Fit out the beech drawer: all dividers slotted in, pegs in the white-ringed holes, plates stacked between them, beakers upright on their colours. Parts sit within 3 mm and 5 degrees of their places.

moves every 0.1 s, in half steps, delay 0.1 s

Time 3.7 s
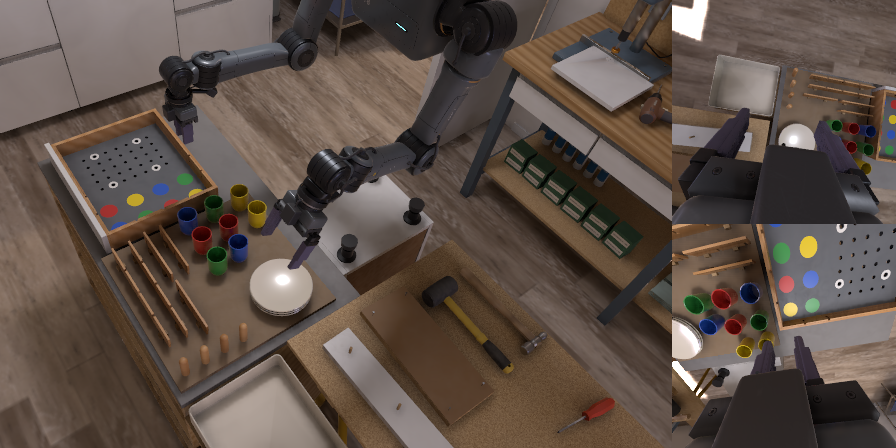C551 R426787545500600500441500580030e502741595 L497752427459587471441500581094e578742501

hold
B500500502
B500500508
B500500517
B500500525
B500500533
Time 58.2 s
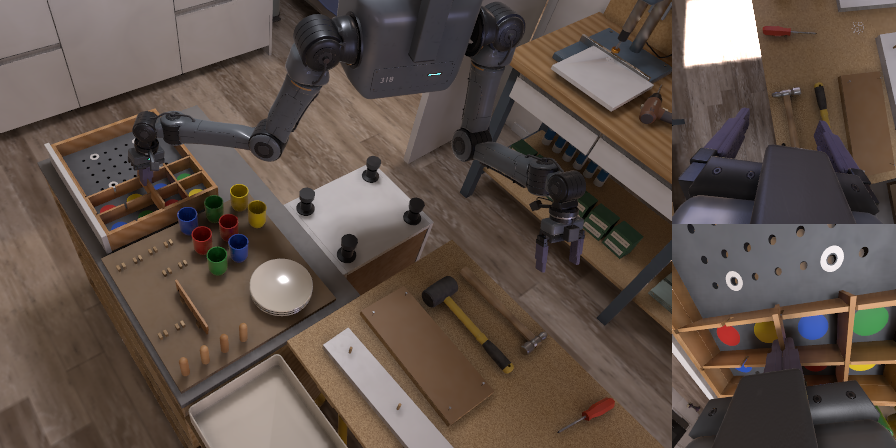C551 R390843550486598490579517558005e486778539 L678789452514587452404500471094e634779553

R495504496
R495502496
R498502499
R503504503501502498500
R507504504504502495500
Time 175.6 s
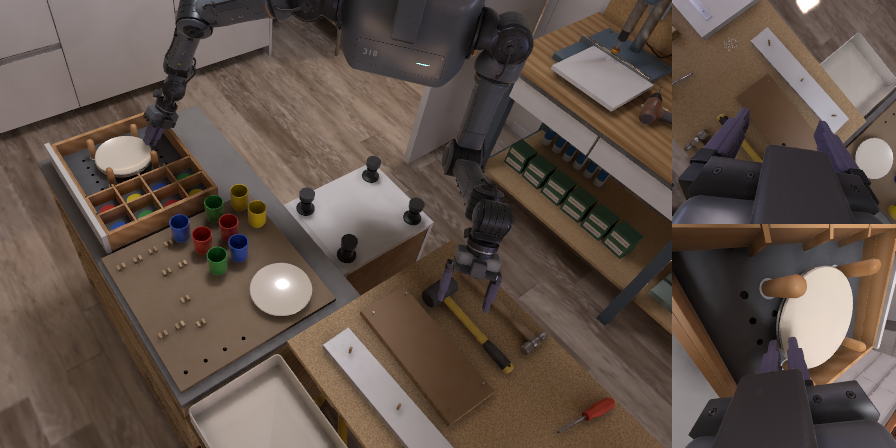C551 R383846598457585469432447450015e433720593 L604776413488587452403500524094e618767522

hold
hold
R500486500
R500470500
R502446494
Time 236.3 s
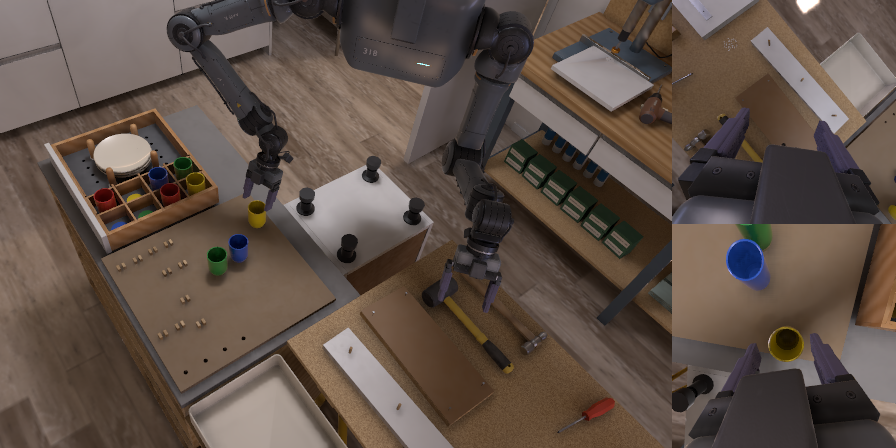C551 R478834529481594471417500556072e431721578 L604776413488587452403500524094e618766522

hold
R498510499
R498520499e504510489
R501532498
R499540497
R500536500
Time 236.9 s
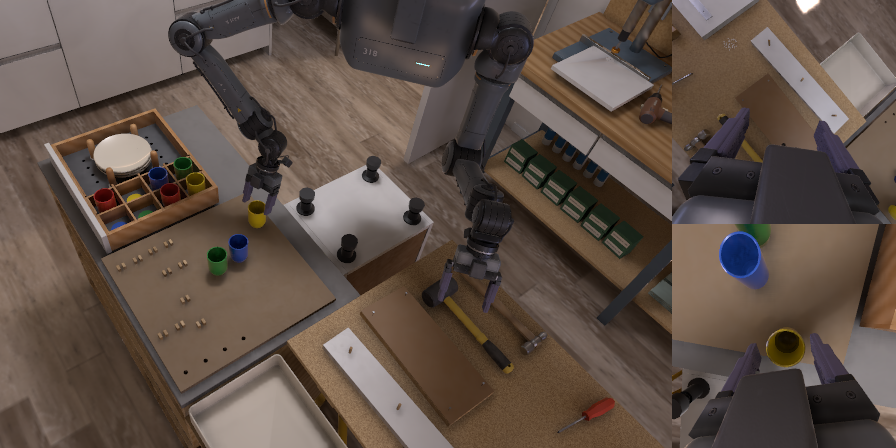C551 R478839528481594471417501556072e432724577 L604776413488587452403500524094e618767522

R499524502
R500512500
hold
hold
R499500502502500501478
hold
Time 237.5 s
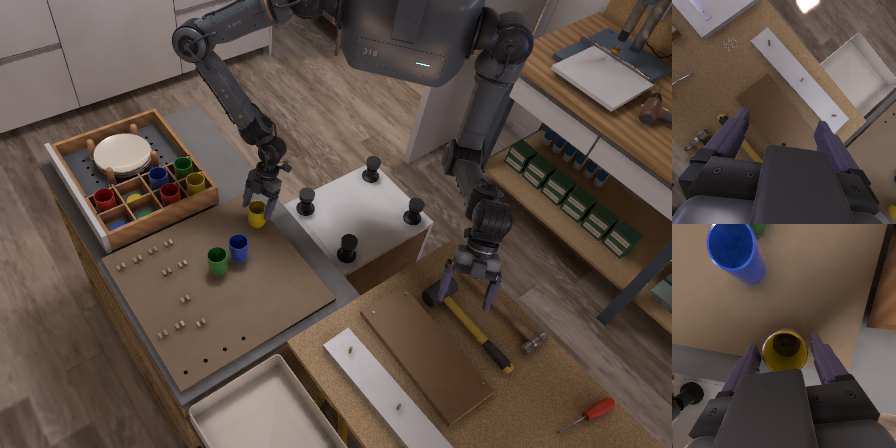C551 R478844528481594471417501556072e434727576 L604776413488587452403500524094e618767522

R500498500500500500500
hold
R500500500
hold
hold
R500500500500500500504
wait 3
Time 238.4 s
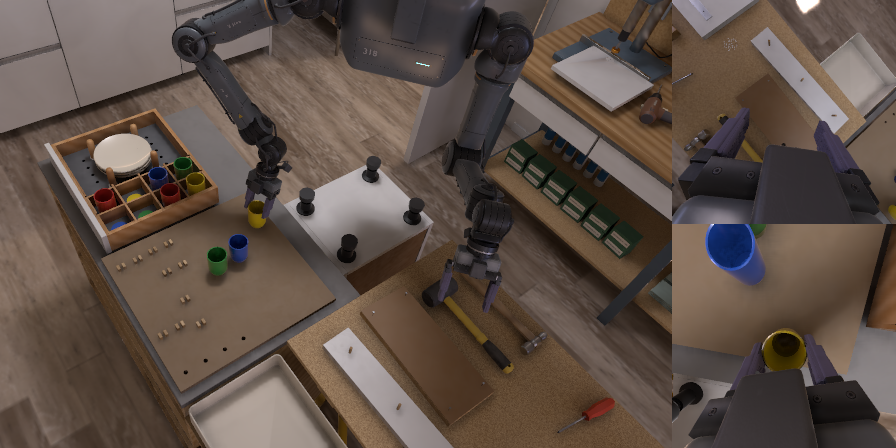C551 R478844528481594472417500556057e434727576 L604776413488587452403500524094e618767522

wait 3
R500486500
R500468500
R498444499
R496424499
R482420502500504500500
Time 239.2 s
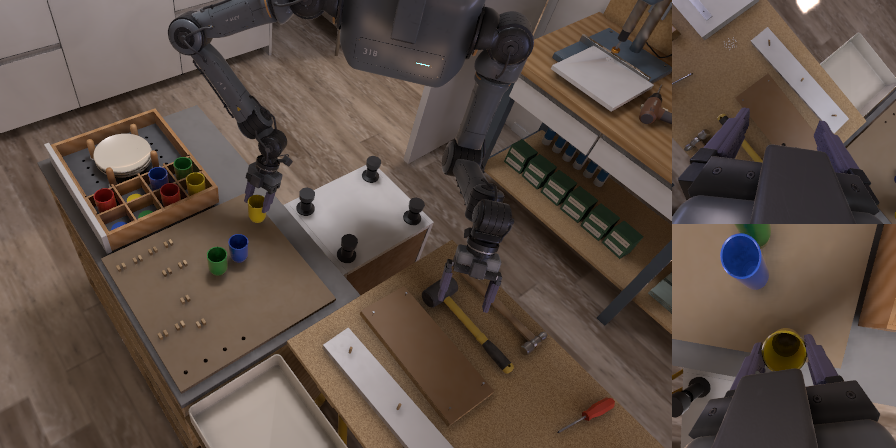C551 R478835528481594472417500556057e432723577 L604776413488587452403500524094e618767522

R463426504500508500500
R434448509500514500500
R408470511500520500500
R396488514500524500500
R392496514500524500500
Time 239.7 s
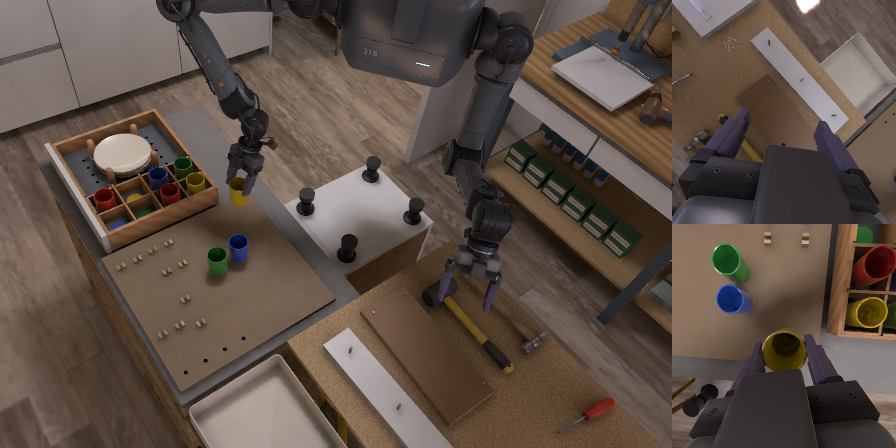C551 R461820531478594474425500566057e425705584 L604776413488587452403500524094e618767522

R391500516500524500500
R391500516500524500500
R393500517500524500500
R392498514499524502500
R391498516499524502500
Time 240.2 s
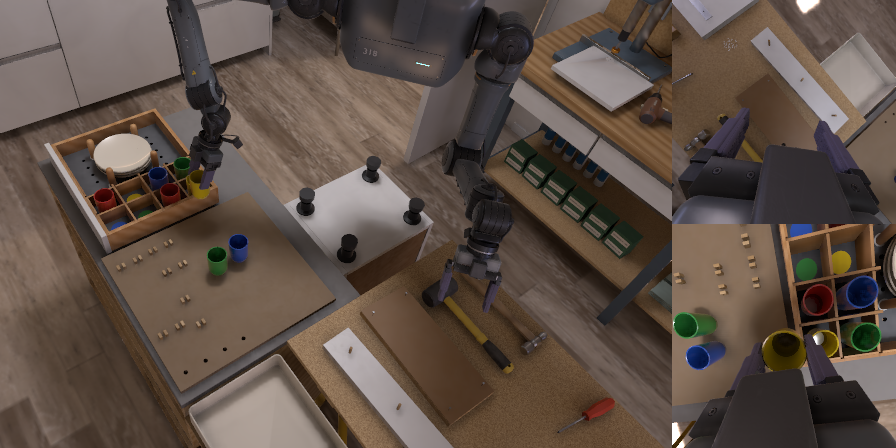C551 R431820535473594480442501582057e424693588 L604776413488587452403500524094e618767522

R393500517500524500500
R394500515502524501500
R392498514502524501500
R391498516500524500500
R395500518500524500500
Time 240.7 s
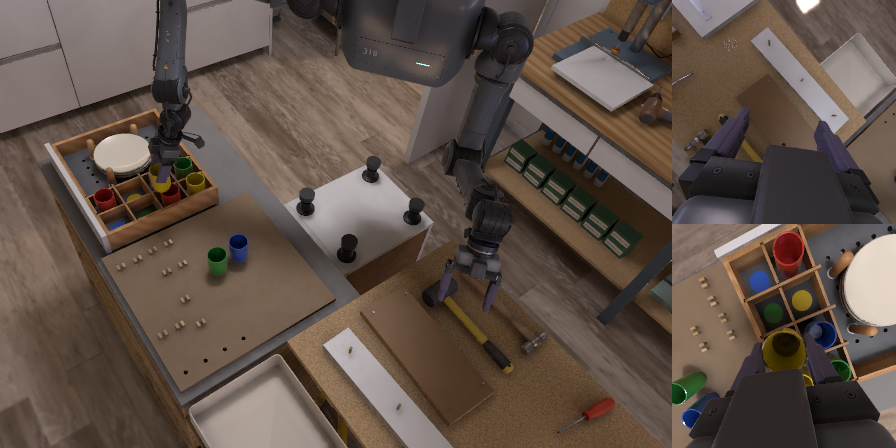C551 R401820540469594487463500593057e424689588 L604776413488587452403500524094e618767522

R406506515499522502500
R420514511499518502500
R449522506500510500500
R473524504500506500500
R491520503
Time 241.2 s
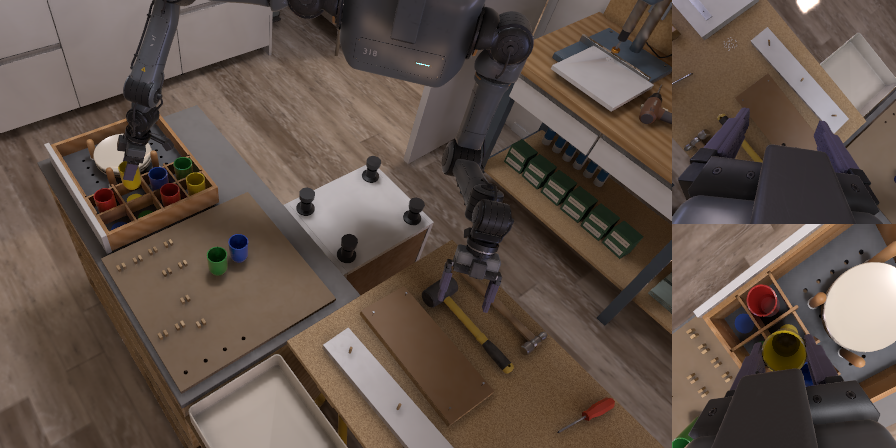C551 R381824543467594492478500597057e424695586 L604776413488587452403500524094e618767522

R497514501
hold
hold
hold
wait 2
R500512500
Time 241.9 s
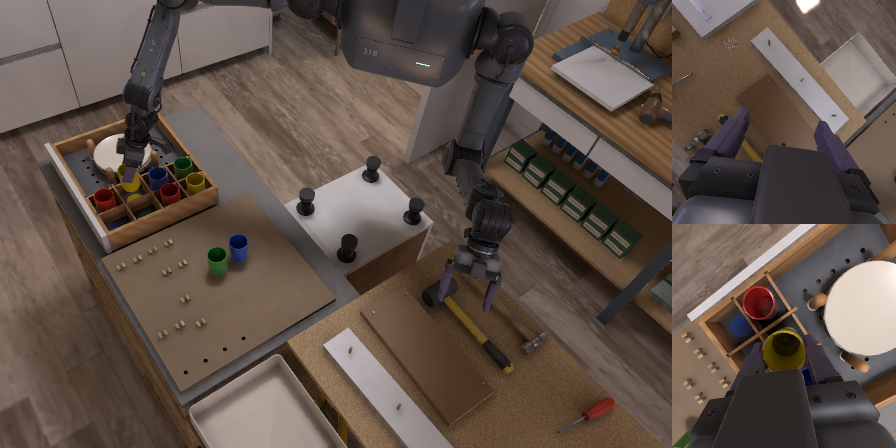C551 R380827543467594492479500598057e424698585 L604776413488587452403500524094e618767522

R500526500
R502544501502500501500e504534480
R502554501e506544475
R501550498
R499540502
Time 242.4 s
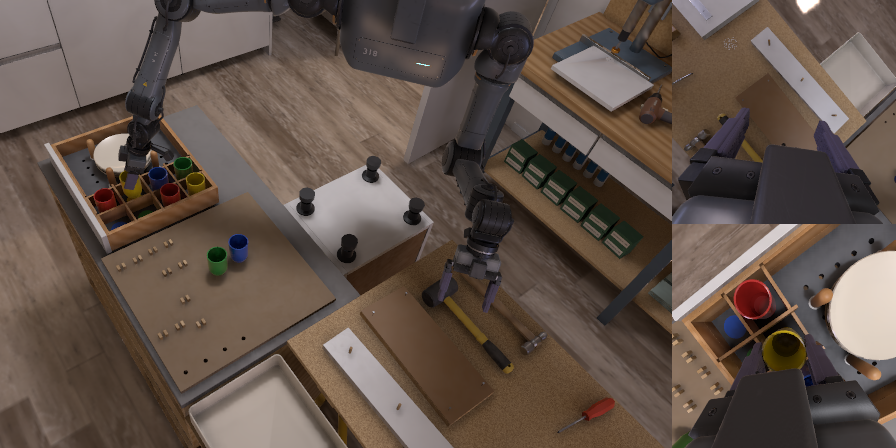C551 R380836543467594493478500598057e425705581 L604776413488587452403500524094e618767522

R499528502
R500520500
hold
hold
R500500500500498500500
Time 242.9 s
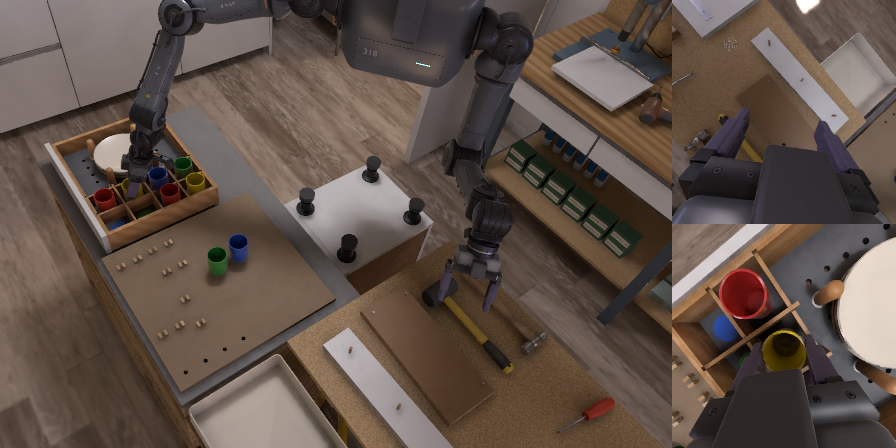C551 R380843544466594493479500598057e427712578 L604776413488587452403500524094e618767522

hold
hold
R500502500500500500510
hold
hold
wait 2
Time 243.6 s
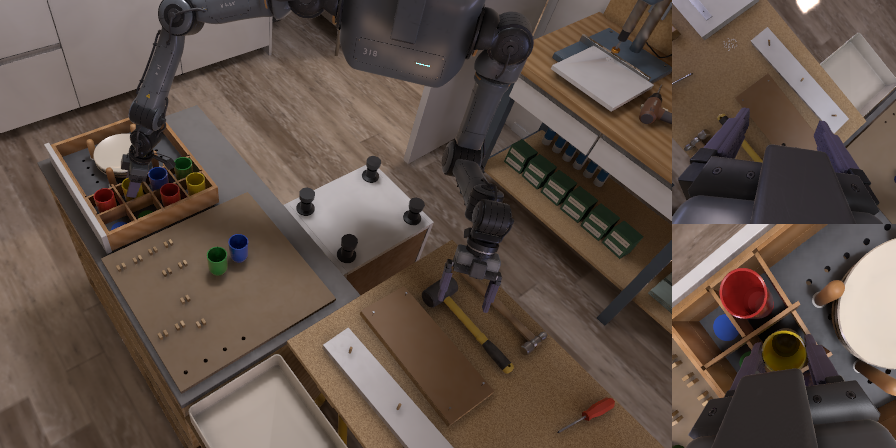C551 R380843544466594493478500597064e427712578 L604776413488587452403500524094e618767522

hold
R500496500
R500486500
R501474496500500500505
R510456489500496500500
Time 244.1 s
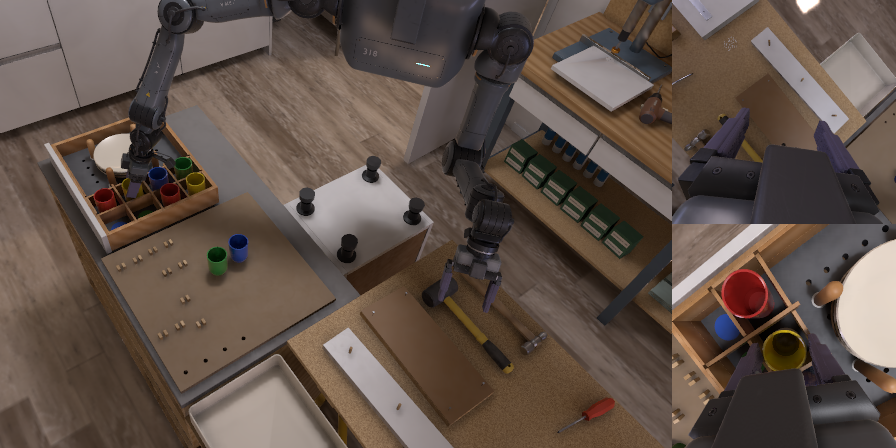C551 R380841544466594493478499597067e426711579 L604776413488587452403500524094e618767522

R524444479500492500500
R547456461500486500500
R570478441500478500500
R582494432500474500500
R580498432500474500500
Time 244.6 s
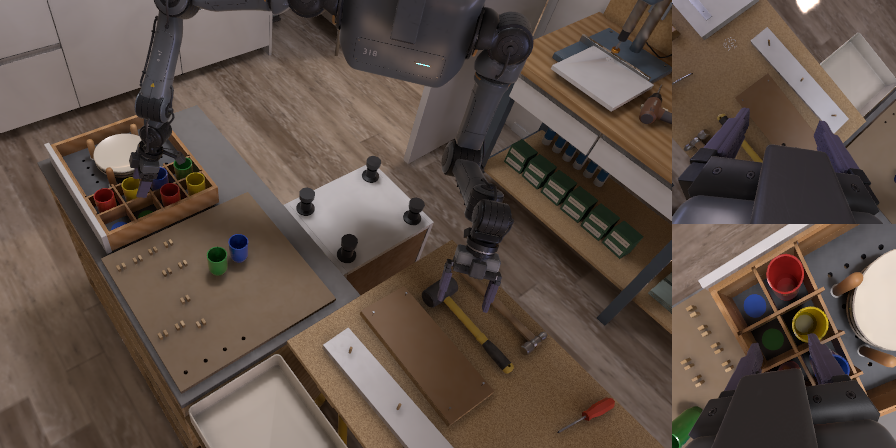C551 R392831533468594488465499594067e424702582 L604776413488587452403500524094e618767522

R579500434500476500500
R581502434501476498500
R581502434501474498500
R579500434500474500500e504520470
R579500434498476499500
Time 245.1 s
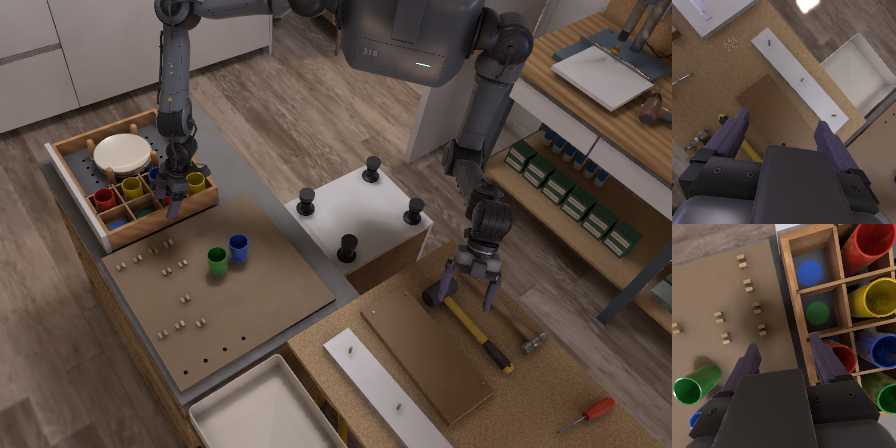C551 R414831515472594481443499582072e425707578 L604776413488587452403500524094e618767522

R580500432498476499500
R581500434500474500500
R581500434500474500500
R581500434500474500500
R579500436500476500500
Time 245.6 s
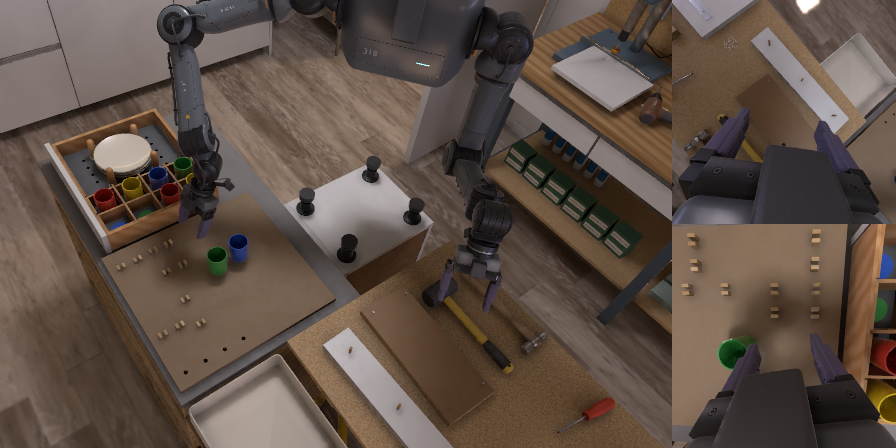C551 R436831496477594474425500566072e427714568 L604776413488587452403500524094e618767522

R570502441500478500500
R558506452500482500500
R540510469500488500500e513516468
R526512479500492500500
R512512489
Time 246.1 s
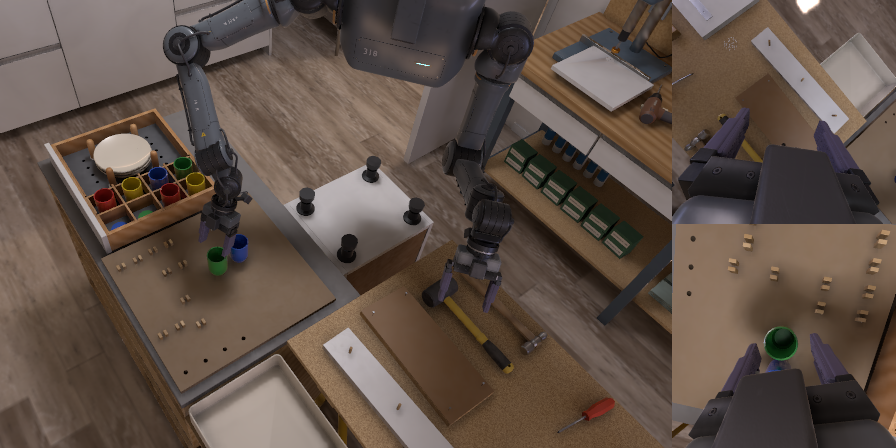C551 R452832483481594471415499553072e432722558 L604776413488587452403500524094e618767522

R505510497
R502506501
hold
hold
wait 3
R498508499
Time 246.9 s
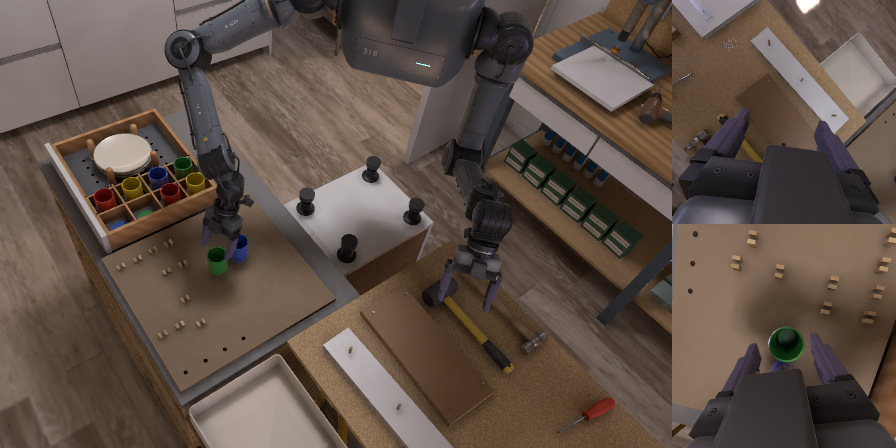C551 R453834482482594471415499552072e433724556 L604776413488587452403500524094e618767522

R498518499501498498500
R500532500
R498540499
R500536500498500499500
R498524499
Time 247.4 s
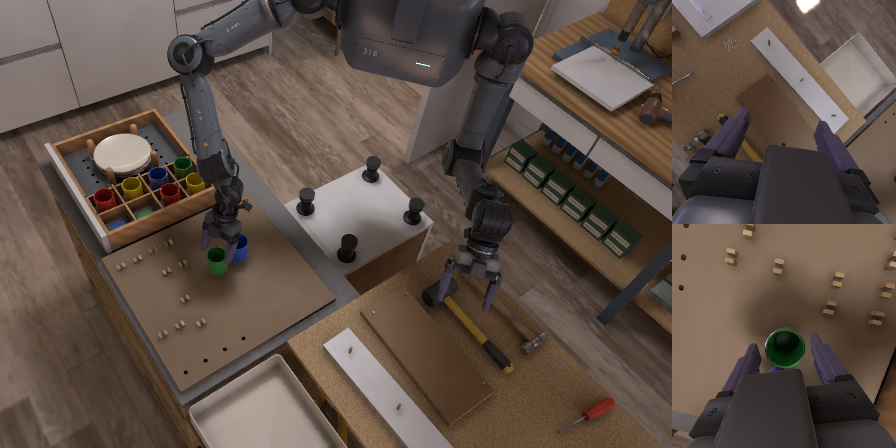C551 R453841482483594471414500551072e435727555 L604776413488587452403500524094e618767522

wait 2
R500500500
R500500500500500500478
hold
R500500500
hold
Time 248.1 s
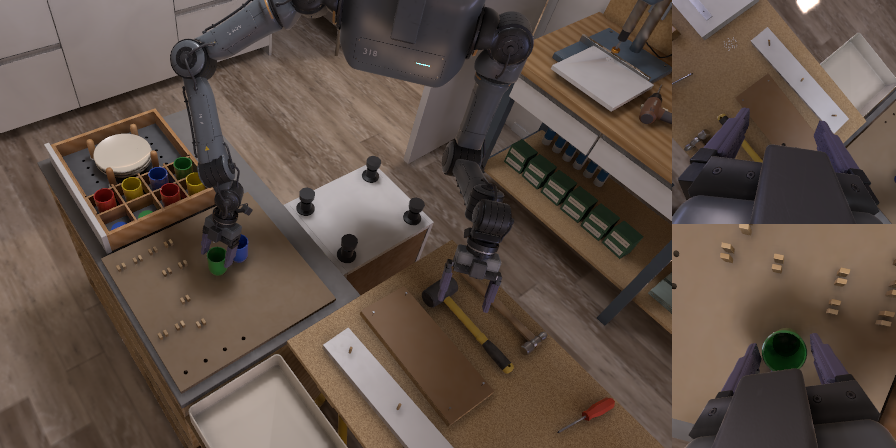C551 R452844482483594470414501551072e436728555 L604776413488587452403500524094e618767522

hold
hold
hold
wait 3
R500486500
R500468500
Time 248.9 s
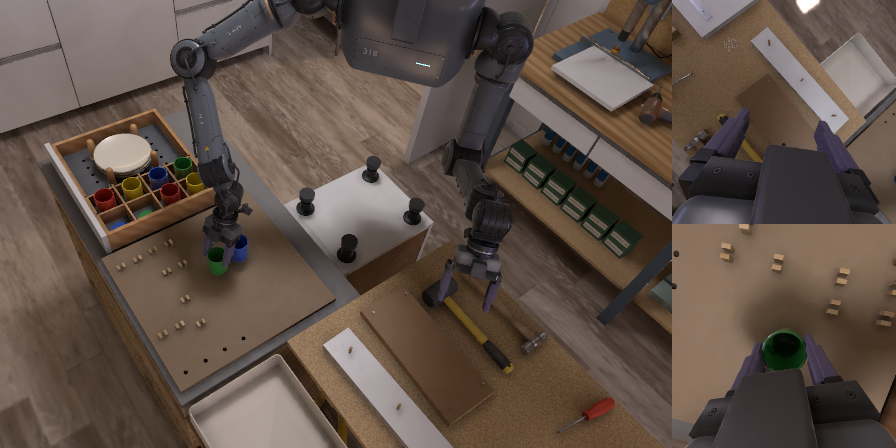C551 R452844482483594470414501551056e436728555 L604776413488587452403500524094e618767522

R498444499
R496424501
R487418508500504500500
R470424520500510500500e473448525
R447448539500516500500
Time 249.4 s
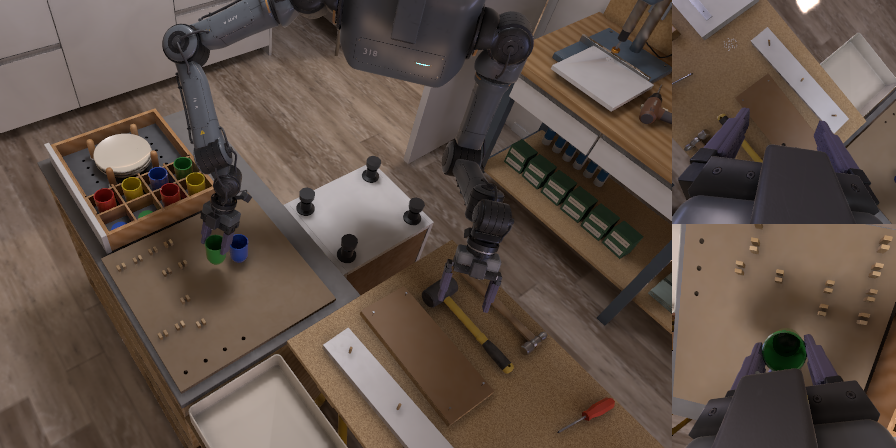C551 R451828483482594470415501552056e431720560 L604776413488587452403500524094e618767522

R425470553500522500500
R415488564503526499500
R411496563500528500500
R409500562500528500500
R409500564500528500500
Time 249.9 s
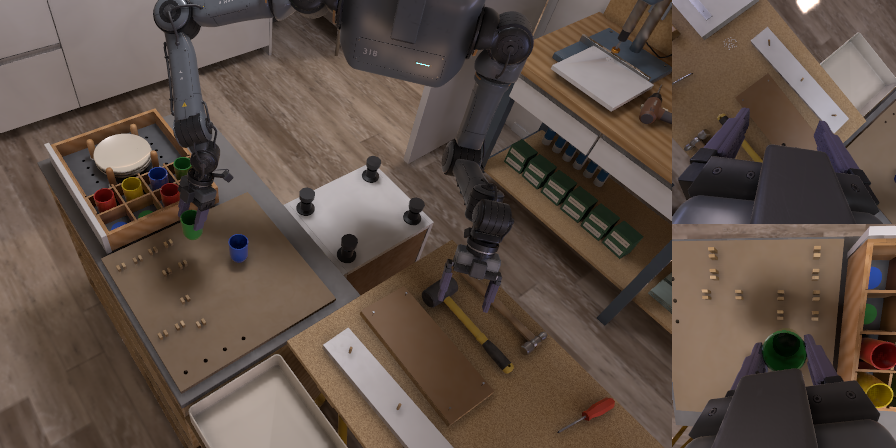C551 R432820497477594475428501569056e425708571 L604776413488587452403500524094e618767522

R411500565500528500500
R411500565500528500500
R411498563499528502500
R413500564499526502500
R421506558500524500500
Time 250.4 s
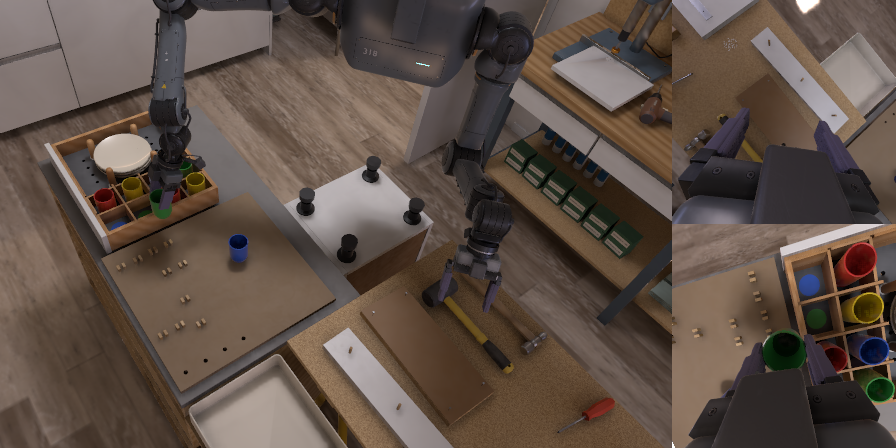C551 R407820516471594482449501586056e424699580 L604776413488587452403500524094e618767522

R433514549502520501500
R458520530500514500500
R480526516
R494522506500502500500
R497512501
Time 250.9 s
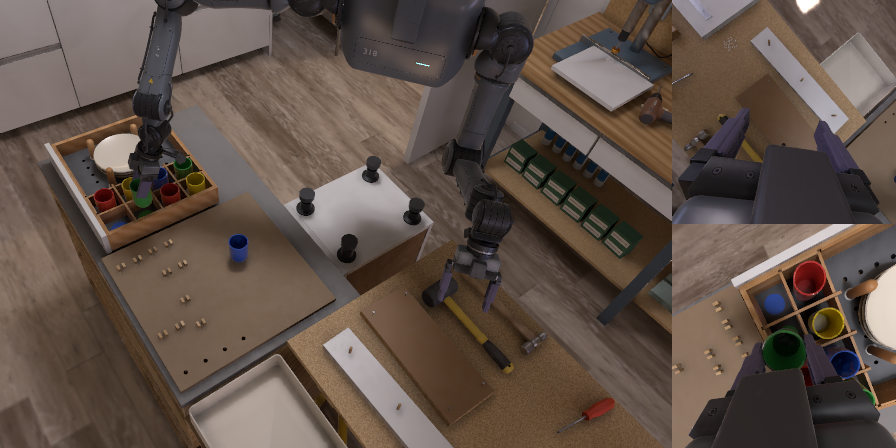C551 R392825527469594487463501593056e424699582 L604776413488587452403500524094e618767522

hold
R499502502
hold
hold
R501498498
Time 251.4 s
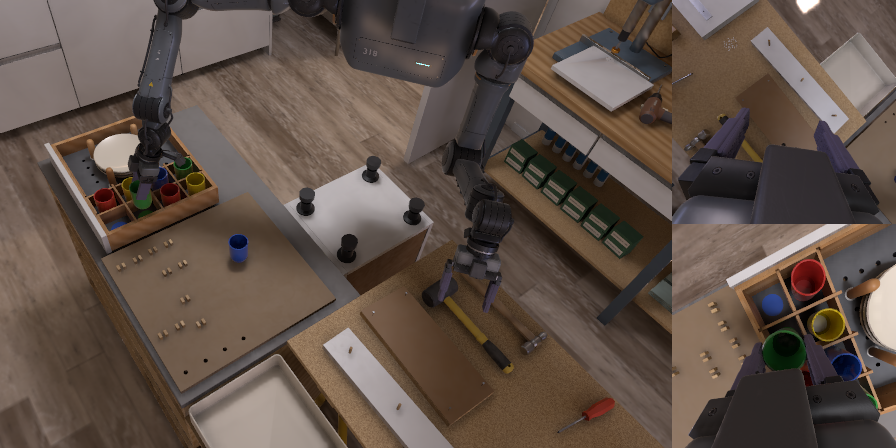C551 R392826527469594487463501593056e424701581 L604776413488587452403500524094e618767522

hold
hold
hold
R500512500
R500526500
R502544501499502502500
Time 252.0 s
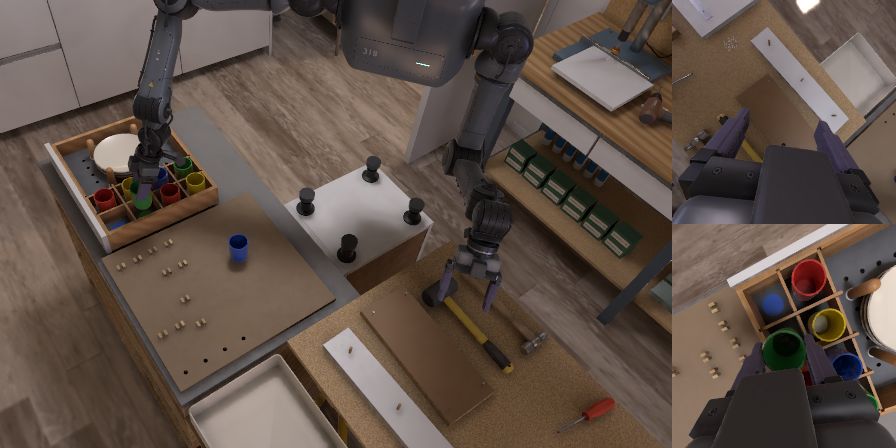C551 R392827527469594487463501593056e424702581 L604776413488587452403500524094e618767522

R502554501e507540473
R502550501e508536475
R499538497
R499530502
R500520500
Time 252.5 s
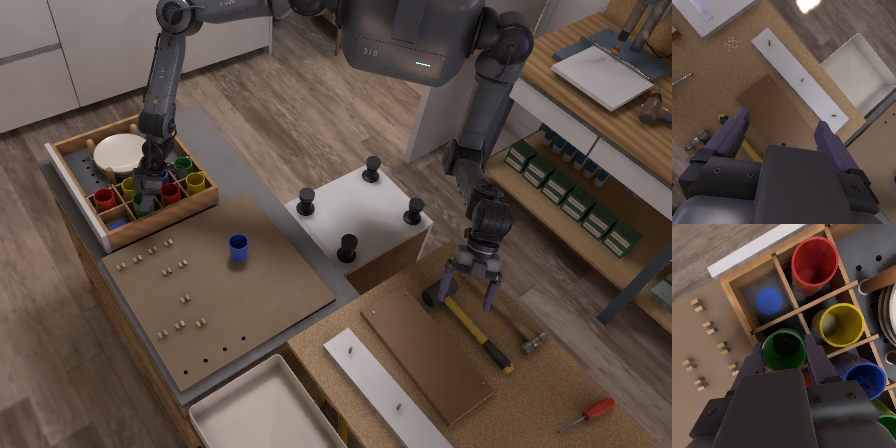C551 R392840527468594487464501593056e426711576 L604776413488587451403500524094e618766522

R500510500
hold
hold
hold
R500502500502500501511
hold
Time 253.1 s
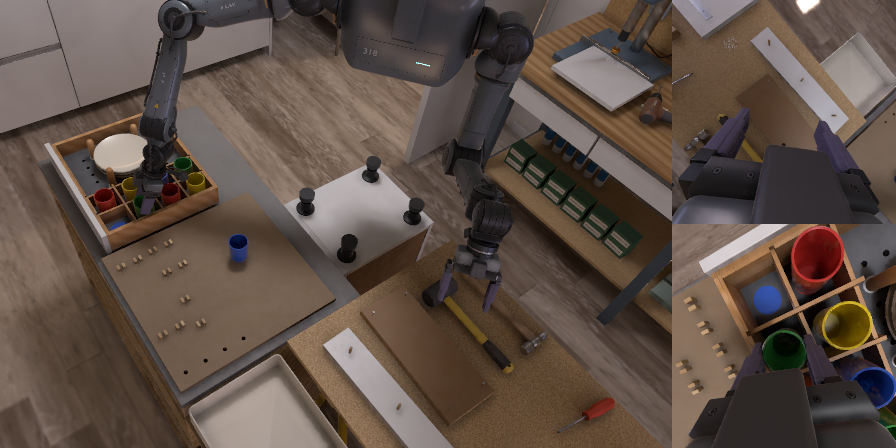C551 R392843527468594487464501593056e427713575 L604776413488587452403500524094e618766522

hold
hold
hold
hold
R501494496
R501480496
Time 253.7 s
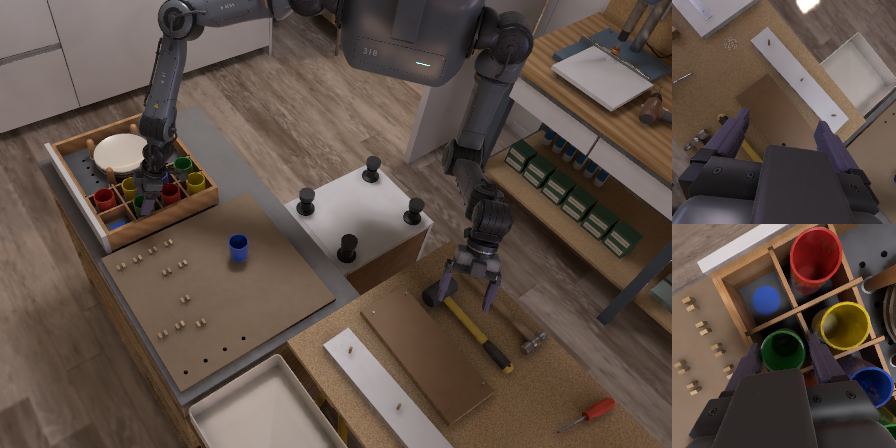C551 R392842527468594487464500593067e427713575 L604776413488587452403500524094e618766522

R511460493500498500505
R529444489500492500500
R556448477500484500500
R584472465500478500500
R601494458500474500500
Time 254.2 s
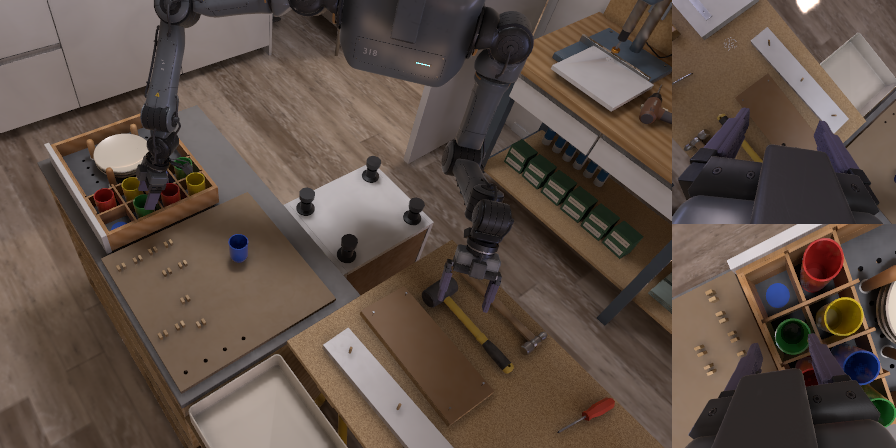C551 R399832524468594485458500591067e425705579 L604776413488587452403500524094e618766522

R606500455500472500500
R603500457500470500500
R601500458501472498500
R603500457501472498500e506526475
R603500457500472500500e506526468
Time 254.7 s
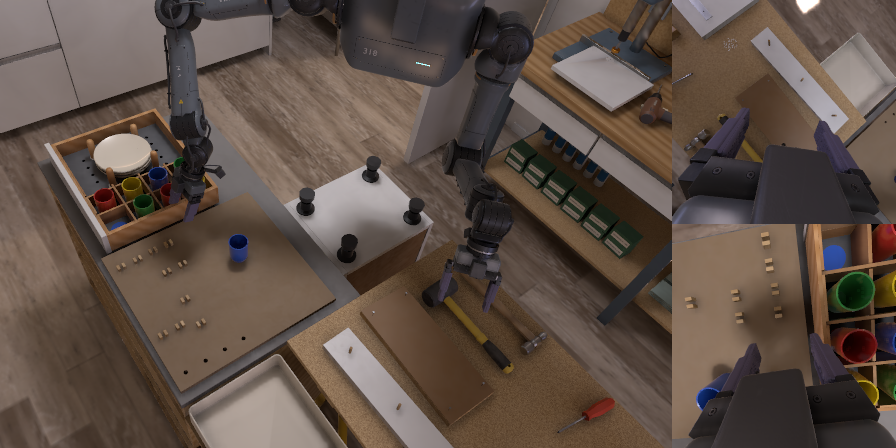C551 R427831512474594478435500576072e426708576 L604776413488587452403500524094e618766522

R605500457500472500500
R605500457500472500500
R598502459500472500500
R591504461500474500500
R572506469500480500500
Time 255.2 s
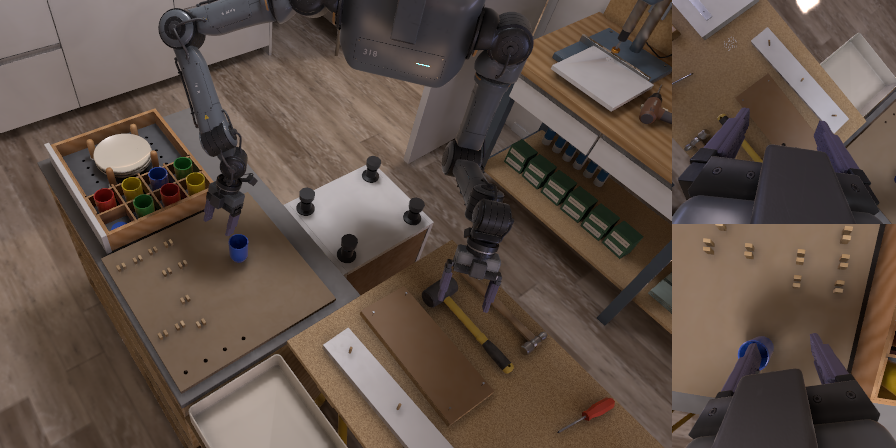C551 R455831500480594472417500556072e429717568 L604776413488587452403500524094e618767522

R549510480500486500500
R527514490500492500500
R512514496
R504508499
hold
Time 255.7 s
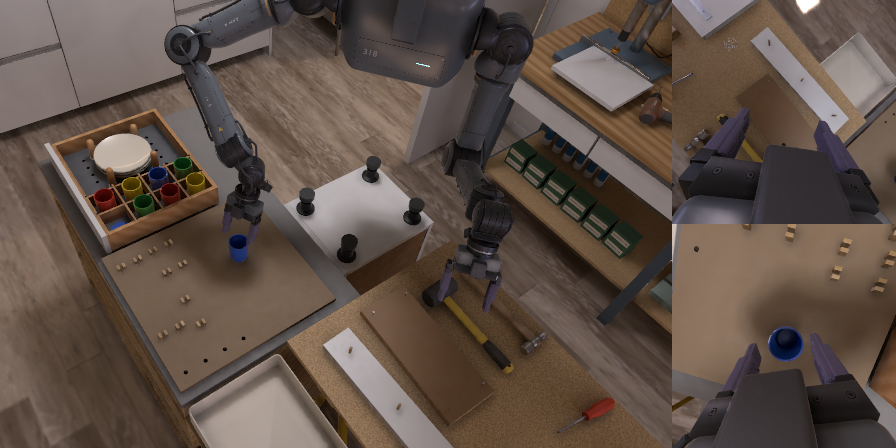C551 R467834495484594470411500546072e432724562 L604776413488587452403500524094e618767522

R500500500
hold
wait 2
R498510499
R498520499
R501532498e508512488
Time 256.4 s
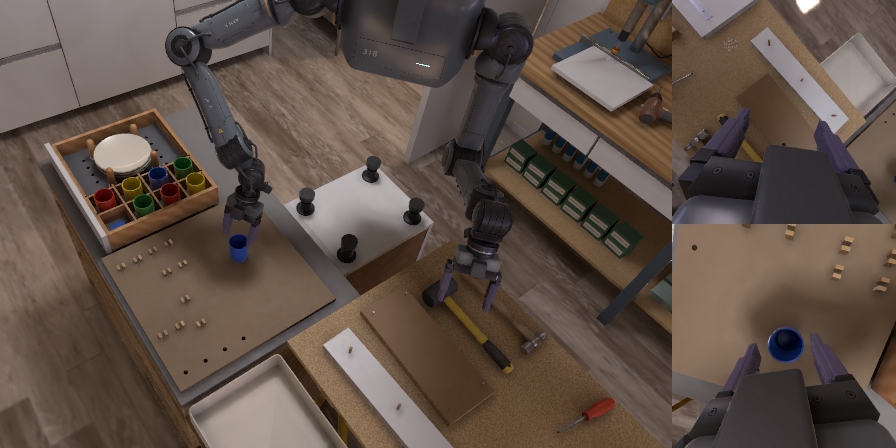C551 R467835495484594470411500546072e432724562 L604776413488587452403500524094e618767522

R501542498
R499536497
R499524502501498498500
R497510501
R498502499500500500500
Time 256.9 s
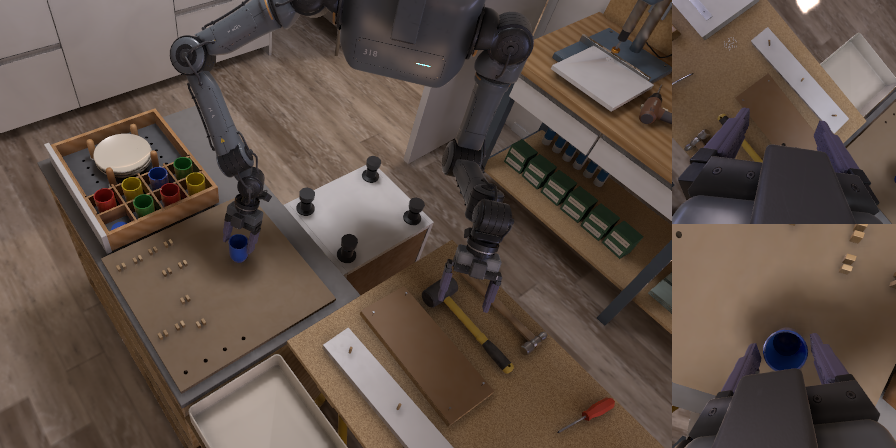C551 R467844495485594470411500546072e435728560 L604776413488587452403500524094e618767522

hold
R502500501500500500478
R500500500
hold
hold
R500500500
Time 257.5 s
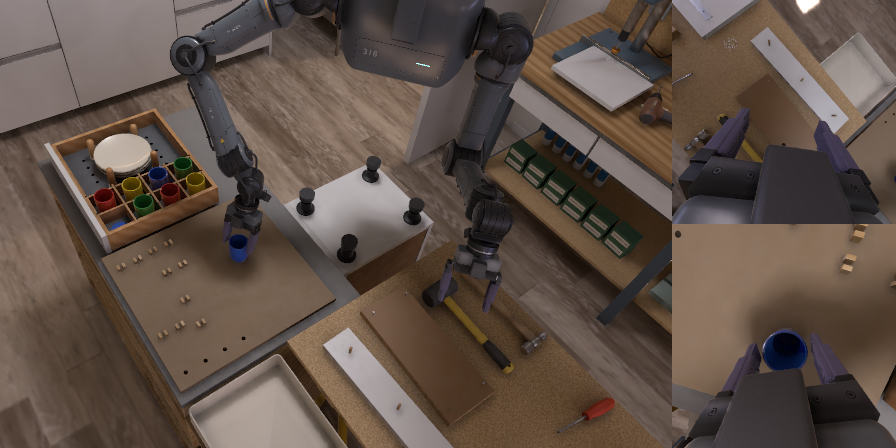C551 R467844494485594470411500546072e435728560 L604776413488587452403500524094e618767522

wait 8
R502500501
hold
hold
hold
R500488500
R500470500
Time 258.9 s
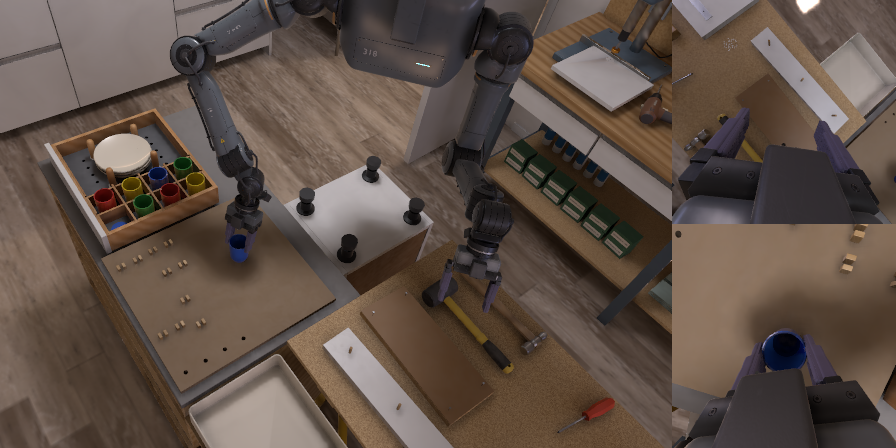C551 R467844494485594470411500546055e435728560 L604776413488587452403500524094e618767522

R498446499
R496428501
R487420502500504500500
R471424505500506500500
R441444512500512500500e477448524
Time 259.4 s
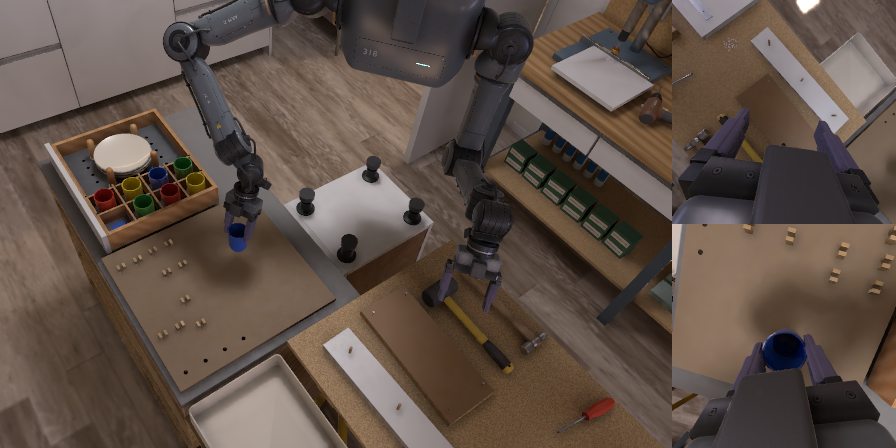C551 R466829495484594470412500547055e430721564 L604776413488587452403500524094e618767522

R415466516500518500500e480450529
R401484519500522500500e483456532
R398496521500522500500
R396500520500522500500
R396500522500522500500
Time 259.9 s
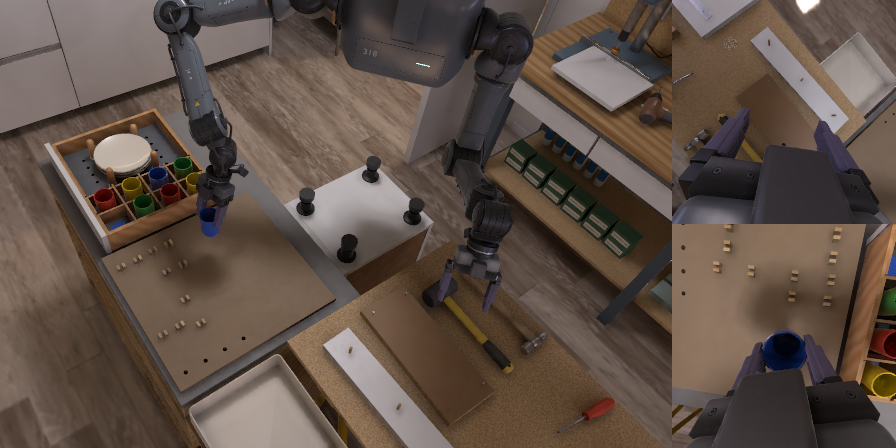C551 R444820499480594473420500561055e425708571 L604776413488587452403500524094e618767522

R394498519499522502500
R396500520499522502500
R398500521500522500500
R396498522500522500500
R396498522500522500500
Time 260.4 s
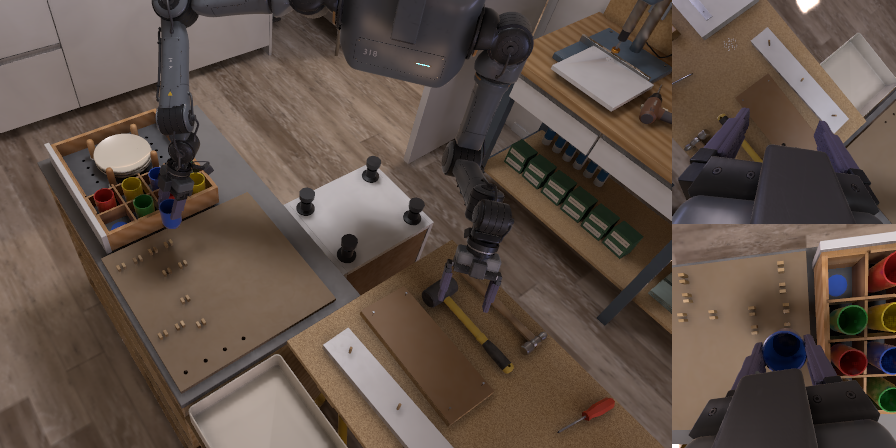C551 R415820505474594477435500576055e424703576 L604776413488587452403500524094e618767522

R396500522500522500500
R396500520500522500500
R401500519500520500500
R411506519501518503500
R427514516501516503500e503518472
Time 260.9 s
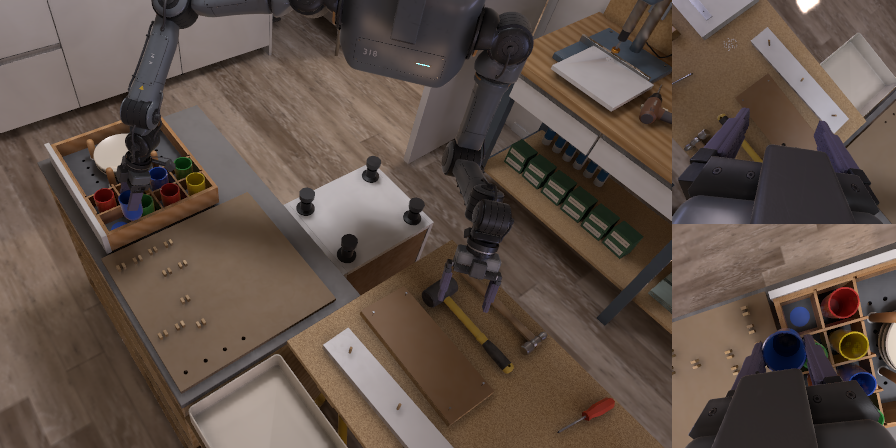C551 R386820511471594483452501588055e424704576 L604776413488587452403500524094e618767522

R454522510500510500500e504520474
R476522502500506500500
R492522504
R497512501
R500504500
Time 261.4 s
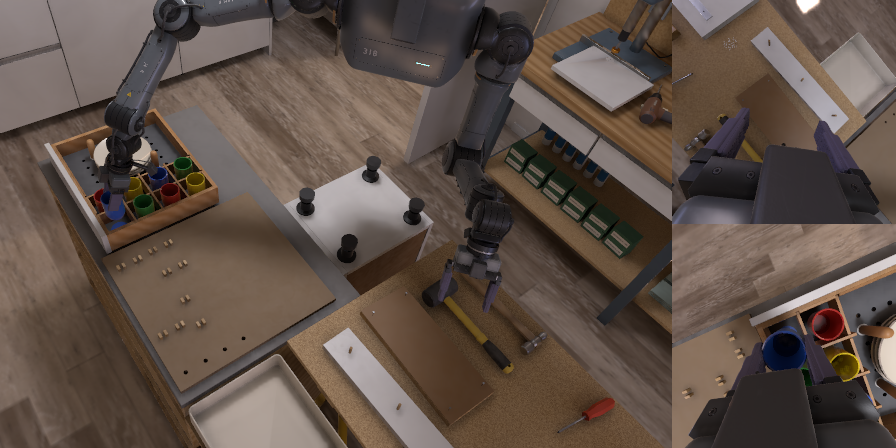C551 R375826514469594486460500592055e426709570 L604776413488587452403500524094e618767522

hold
hold
hold
hold
R498512499
R498526499
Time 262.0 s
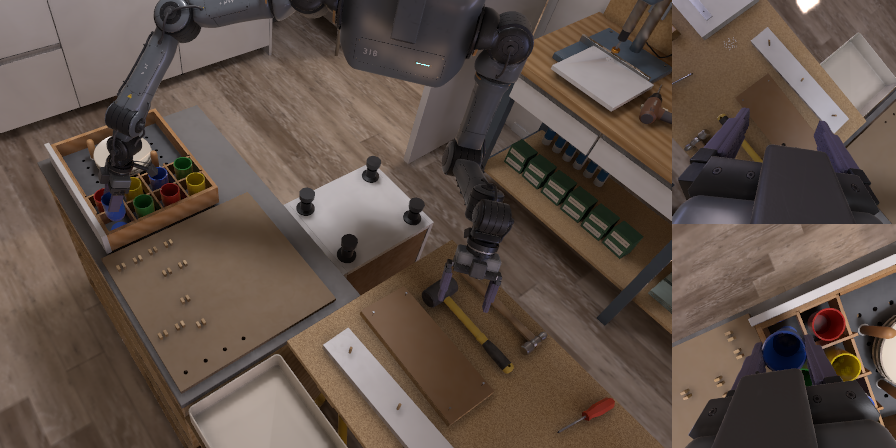C551 R375826514469594486460500592055e426709570 L604776413488587452403500524094e618767522

R500544500
R500554500499500502500
R500552500
R500540500
R499528502
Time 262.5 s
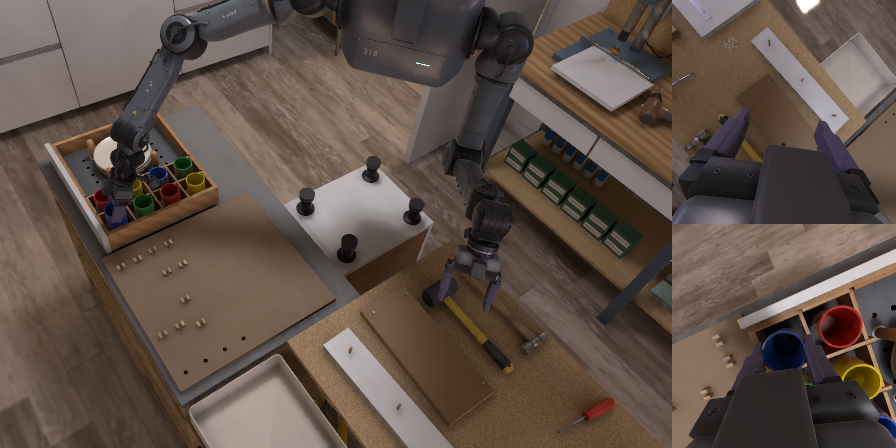C551 R375839514469594486460500592055e429719565 L604776413488587452403500524094e618767522

R500520500
R500510500
hold
R500502500500500500500
hold
R498502499500500500512
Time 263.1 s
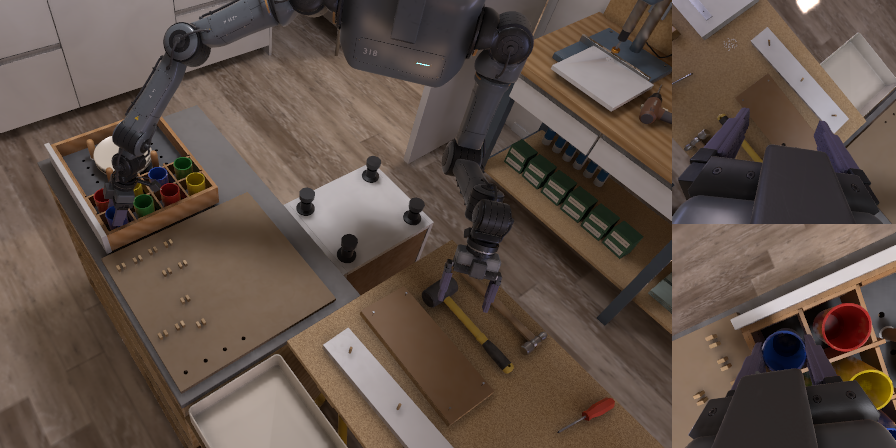C551 R375842514469594486460501591055e432722563 L604776413488587452403500524094e618767522

hold
hold
hold
hold
hold
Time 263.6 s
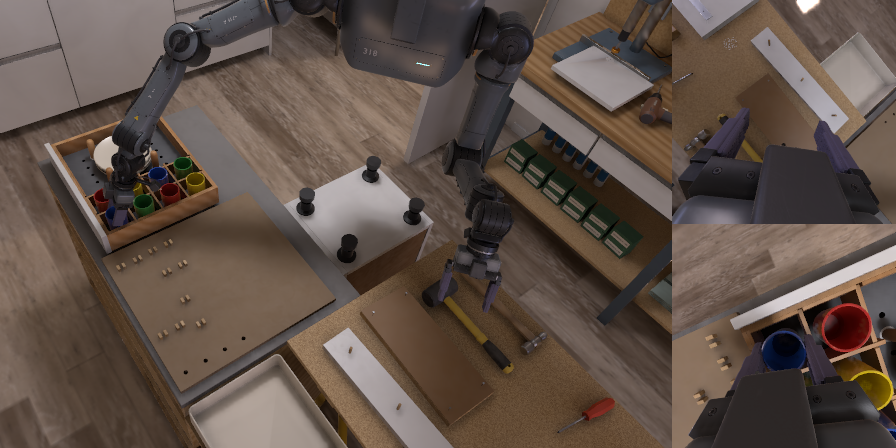C551 R374843514469594485459501591064e432722563 L604776413488587452403500524094e618767522

R503500499
R503490499
R503476499
R501454498
R503438499501500498527
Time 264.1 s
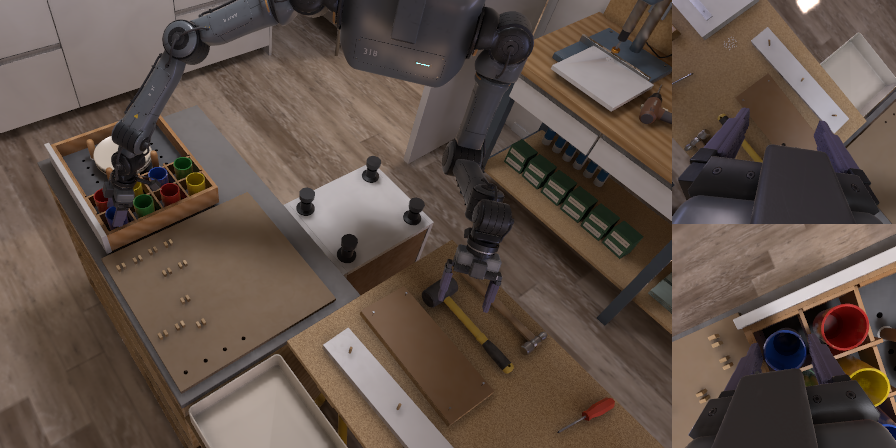C551 R375840514469594485460501591067e430720564 L604776413488587452403500524094e618767522

R514428490505500491500
R530428479508500484500
R547432472510500476500
R557438468514500471500e495476471
R558444467514500471500
